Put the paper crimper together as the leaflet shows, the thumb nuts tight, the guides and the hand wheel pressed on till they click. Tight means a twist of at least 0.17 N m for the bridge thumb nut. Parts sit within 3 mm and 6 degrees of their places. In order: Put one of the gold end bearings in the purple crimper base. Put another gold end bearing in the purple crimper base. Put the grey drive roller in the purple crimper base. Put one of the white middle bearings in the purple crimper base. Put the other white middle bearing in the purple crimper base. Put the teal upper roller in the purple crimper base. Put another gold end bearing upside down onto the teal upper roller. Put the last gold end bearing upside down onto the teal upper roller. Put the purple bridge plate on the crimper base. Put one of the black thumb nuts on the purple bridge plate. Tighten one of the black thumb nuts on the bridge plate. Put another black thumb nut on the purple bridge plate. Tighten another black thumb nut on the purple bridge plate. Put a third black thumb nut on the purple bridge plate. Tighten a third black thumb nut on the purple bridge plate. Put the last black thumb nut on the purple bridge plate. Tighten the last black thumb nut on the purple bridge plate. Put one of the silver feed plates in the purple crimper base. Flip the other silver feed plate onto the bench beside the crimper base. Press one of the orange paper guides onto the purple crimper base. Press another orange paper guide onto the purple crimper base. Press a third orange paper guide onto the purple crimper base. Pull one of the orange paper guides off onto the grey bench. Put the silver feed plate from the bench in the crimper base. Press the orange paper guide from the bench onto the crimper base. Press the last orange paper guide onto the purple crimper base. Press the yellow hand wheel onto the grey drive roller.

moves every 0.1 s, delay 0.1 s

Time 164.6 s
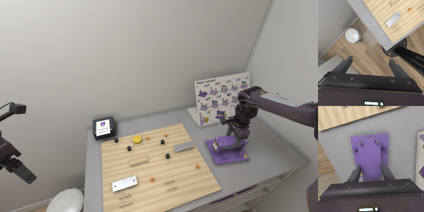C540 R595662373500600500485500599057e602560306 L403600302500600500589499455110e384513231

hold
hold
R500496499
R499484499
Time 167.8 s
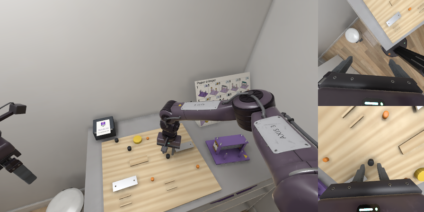C540 R512673362500600500402500522036e564565324 L404600302500600500589499455110e385513231

R501508498
R502516498500499500500
R502518498
R501515499
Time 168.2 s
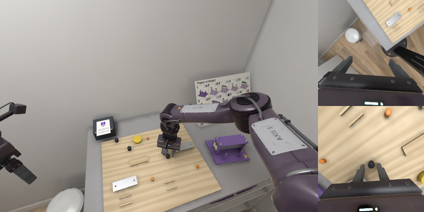C540 R512678362500600500402500521036e563567324 L404600302500600500589499455110e385513231

R500509499
hold
R501499498
R501499498500500500476
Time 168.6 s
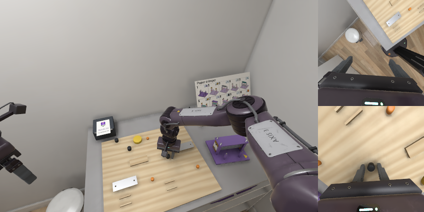C540 R512681362500600500402500521036e561569324 L404600302500600500589499455110e385513231

hold
hold
hold
hold
hold
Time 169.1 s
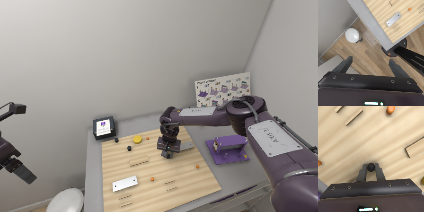C540 R512681362500600500402500521021e561569324 L404600302501600500589499455110e385513231

hold
R501499499
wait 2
R501485499
R503469499
R514458501500495500500
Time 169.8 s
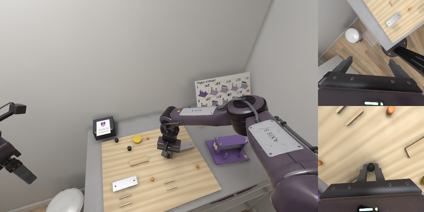C540 R512679362500600500402500521021e562568324 L404600302501600500589499455110e385513231

R528454501500489500500e527470498
R542460502499484500500e533470492
R552469503499481500500
R557475503499479500500
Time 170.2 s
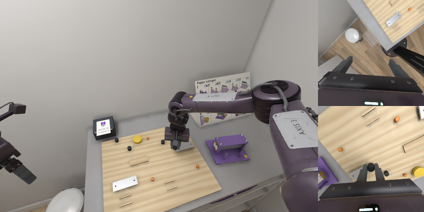C540 R523660363500600500400500506021e575555322 L404599302501600500589499455110e385513231

R557477504500479500500
R558481504500480500500
R559484504500479500500
R560488504500477500500e523493483
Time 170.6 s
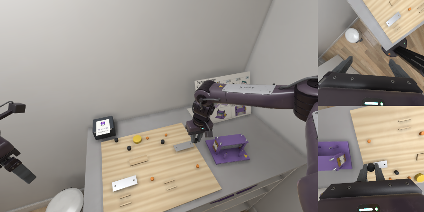C540 R548650365500600500403500475021e592549314 L404599302500600500589499455110e385512231

R560491504500475499500e520496484
R560494504500474499500e518503485
R561497503500474499500e514503487
R561498504500475500500e511502489
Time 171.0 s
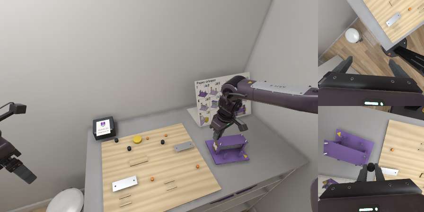C540 R574647368500600500419500441021e603548305 L403600302500600500589499455110e384513231

R560498505500476500500e509506492
R559499504500476500500
R556502503500477499500
R539509502501484499500
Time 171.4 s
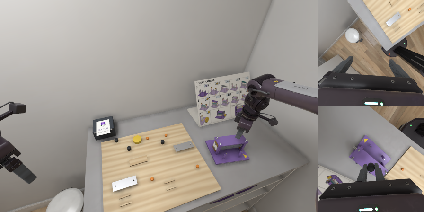C540 R601647370499600499446499416021e607550301 L403599302500600500589500455110e384513231

R521516500501491499500
R507511500
R501503499500499500500
hold
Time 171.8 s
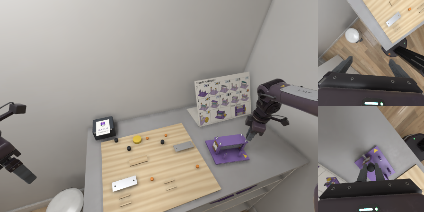C540 R613652371500600500460500408021e606552302 L403599302500600500589499455110e384513231

hold
hold
hold
R498498498
hold
